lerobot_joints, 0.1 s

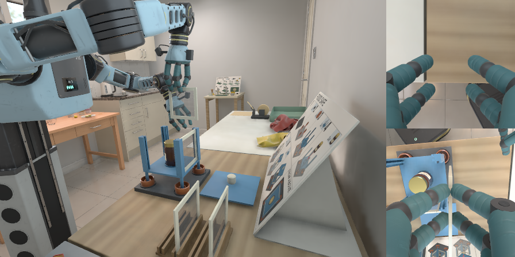R joints 96 12 -77 81 102 -103 15, 443 19 307, -12 7 -99, 53 85 -1, 0, tips 19 -7 130, 19 7 130, -19 7 131, -19 -8 130. L joints 46 63 -57 126 -121 74 -61, 456 195 130, 35 -18 -92, -47 -88 -1, 36, tips 19 26 131, 19 -26 131, -19 -26 131, -19 26 131. Torso joints 720. Base. Camera 459 -677 349, 4 96 -26, 100 -6 -6
{"right_j1.pos": 96.4, "right_j2.pos": 11.7, "right_j3.pos": -76.9, "right_j4.pos": 80.9, "right_j5.pos": 102.2, "right_j6.pos": -103.4, "right_j7.pos": 14.7, "right_grip.pos": 0, "right_thumb_x.pos": 18.7, "right_thumb_y.pos": -7.2, "right_thumb_z.pos": 130.1, "right_index_x.pos": 18.6, "right_index_y.pos": 7.0, "right_index_z.pos": 130.2, "right_middle_x.pos": -18.6, "right_middle_y.pos": 6.5, "right_middle_z.pos": 130.9, "right_ring_x.pos": -18.6, "right_ring_y.pos": -7.7, "right_ring_z.pos": 130.4, "left_j1.pos": 45.5, "left_j2.pos": 63.3, "left_j3.pos": -56.5, "left_j4.pos": 126.0, "left_j5.pos": -121.3, "left_j6.pos": 74.4, "left_j7.pos": -60.7, "left_grip.pos": 32, "left_thumb_x.pos": 18.6, "left_thumb_y.pos": 25.7, "left_thumb_z.pos": 130.9, "left_index_x.pos": 18.6, "left_index_y.pos": -26.1, "left_index_z.pos": 131.1, "left_middle_x.pos": -18.6, "left_middle_y.pos": -26.0, "left_middle_z.pos": 131.1, "left_ring_x.pos": -18.6, "left_ring_y.pos": 26.0, "left_ring_z.pos": 130.8, "t1.pos": 720.2, "forward.pos": 0.0, "left.pos": 0.0, "turn_left.pos": 0.0}

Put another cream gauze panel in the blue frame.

{"right_j1.pos": 95.3, "right_j2.pos": 9.4, "right_j3.pos": -77.5, "right_j4.pos": 80.2, "right_j5.pos": 100.8, "right_j6.pos": -102.2, "right_j7.pos": 11.3, "right_grip.pos": 0, "right_thumb_x.pos": 18.7, "right_thumb_y.pos": 6.6, "right_thumb_z.pos": 122.9, "right_index_x.pos": 18.6, "right_index_y.pos": -13.4, "right_index_z.pos": 118.5, "right_middle_x.pos": -18.6, "right_middle_y.pos": -16.8, "right_middle_z.pos": 117.2, "right_ring_x.pos": -18.6, "right_ring_y.pos": 14.4, "right_ring_z.pos": 117.8, "left_j1.pos": 45.5, "left_j2.pos": 63.3, "left_j3.pos": -56.5, "left_j4.pos": 126.0, "left_j5.pos": -121.3, "left_j6.pos": 74.3, "left_j7.pos": -60.7, "left_grip.pos": 32, "left_thumb_x.pos": 18.6, "left_thumb_y.pos": 25.7, "left_thumb_z.pos": 130.9, "left_index_x.pos": 18.6, "left_index_y.pos": -26.5, "left_index_z.pos": 131.2, "left_middle_x.pos": -18.6, "left_middle_y.pos": -26.0, "left_middle_z.pos": 131.0, "left_ring_x.pos": -18.6, "left_ring_y.pos": 26.5, "left_ring_z.pos": 130.8, "t1.pos": 720.2, "forward.pos": 0.0, "left.pos": 0.1, "turn_left.pos": 0.0}
